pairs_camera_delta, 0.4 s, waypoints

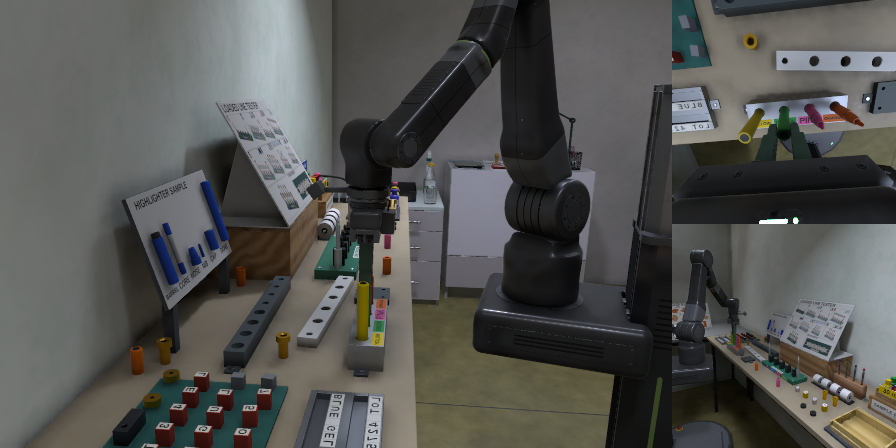R 50 87 944, -1 97 23, 12 -23 97, 18. Base. Camera 437, 0 -97 -23

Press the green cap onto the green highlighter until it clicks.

position x=+0 y=-8 z=-2 rotation rx=+0.1 ry=+0.1 rz=-0.3 grip=-18 | base forward=+0 left=+0 turn_left=+0.0
